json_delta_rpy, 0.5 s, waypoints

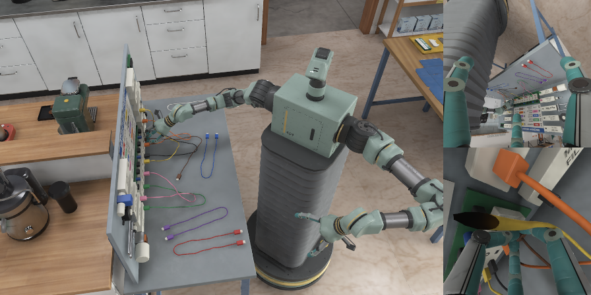R 287 -761 94, 57 -55 -61, -44 43 -79, 6, tips 0 -5 140, 14 2 145, -14 2 145. L 383 230 286, -2 -53 -85, 88 39 -27, 142, tips 0 82 147, 71 -41 147, -71 -41 147. Base. Camera 1083 401 1491, -51 -43 -74, -61 79 -4

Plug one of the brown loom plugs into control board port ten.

{"right": {"position": {"x": 0.5, "y": -0.6, "z": 0.8}, "rotation": {"roll": -0.1, "pitch": -0.1, "yaw": 0.0}, "grip": 0.16, "thumb": {"thumb_x": 0.0, "thumb_y": -4.1, "thumb_z": 0.3}, "index": {"index_x": 4.8, "index_y": 4.1, "index_z": -0.2}, "middle": {"middle_x": -11.5, "middle_y": 9.0, "middle_z": 1.0}}, "left": {"position": {"x": 0.0, "y": -0.4, "z": 0.1}}, "base": {"forward": -0.1, "left": 0.1, "turn_left": 0.0}}
